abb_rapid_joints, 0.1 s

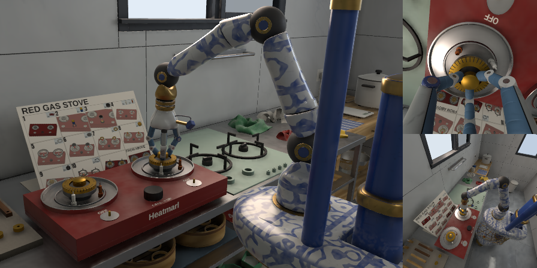R joints -17 19 6 107 -4 52 -55, 470 161 124, 6 0 -100, 17 98 1, 27, tips 0 -21 146, 19 11 146, -18 10 146. Torso joints 463. Base. Camera -426 924 576, 66 -69 -31, -71 -70 4
MoveAbsJ [-17.0,18.5,6.3,106.7,-4.2,51.7,-54.6], vmax, fine, tool0;
g_MoveTo 27.0;
Set_thumb [0.0,-21.3,145.9];
Set_index [19.0,11.2,145.6];
Set_middle [-18.5,10.1,145.9];
Set_torso [463.4];
Set_base [0.0,0.0,0.0];

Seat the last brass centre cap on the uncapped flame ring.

MoveAbsJ [-17.0,19.3,6.2,107.2,-4.4,50.6,-54.5], vmax, fine, tool0;
g_MoveTo 12.0;
Set_thumb [0.0,-4.5,138.0];
Set_index [1.0,-1.8,135.6];
Set_middle [1.5,-2.9,134.3];
Set_base [0.0,0.1,0.0];
